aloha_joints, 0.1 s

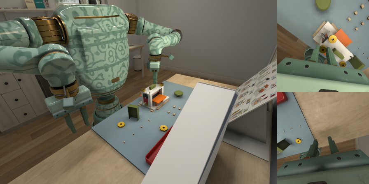R joints 105 74 -111 127 111 -93 86, 366 -326 159, 0 0 -100, -9 -100 0, 34. L joints 73 45 -84 134 108 -115 155, 326 154 129, 0 0 -100, 49 -87 0, 23. Torso joints 328. Base. Camera 739 -423 450, -61 63 -49, 74 67 -7
[1.269, 0.781, -1.470, 2.333, 1.877, -1.999, 2.699, 0.21, 1.830, 1.296, -1.939, 2.224, 1.940, -1.623, 1.504, 0.31, 0.328, 0.000, 0.000, 0.000]

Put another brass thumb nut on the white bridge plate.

[1.258, 0.782, -1.472, 2.329, 1.861, -1.993, 2.691, 0.00, 1.829, 1.295, -1.939, 2.223, 1.940, -1.623, 1.503, 0.31, 0.328, 0.000, 0.000, 0.000]
